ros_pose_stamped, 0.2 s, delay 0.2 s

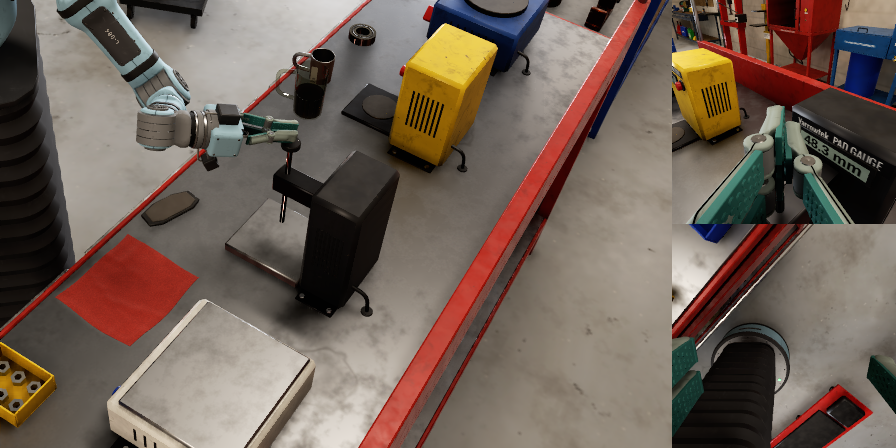R 551 -212 227, 0 0 -100, 0 -100 0, 120. L 330 570 303, -3 98 -19, 100 3 0, 0. Camera 1367 249 1259, -63 27 -73, 26 96 13
right_pose: {position: {x: 0.5514, y: -0.2116, z: 0.2268}, orientation: {x: -1.000, y: 0.000, z: 0.000, w: 0.000}}
right_gripper: {position: 0.1199}
left_pose: {position: {x: 0.3303, y: 0.5697, z: 0.3031}, orientation: {x: -0.536, y: -0.555, z: -0.443, w: 0.457}}
left_gripper: {position: 0.0000}

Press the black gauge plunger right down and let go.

right_pose: {position: {x: 0.5518, y: -0.2117, z: 0.2266}, orientation: {x: -1.000, y: 0.000, z: 0.000, w: 0.000}}
left_pose: {position: {x: 0.3302, y: 0.5692, z: 0.2643}, orientation: {x: -0.536, y: -0.555, z: -0.443, w: 0.457}}
left_gripper: {position: 0.0003}
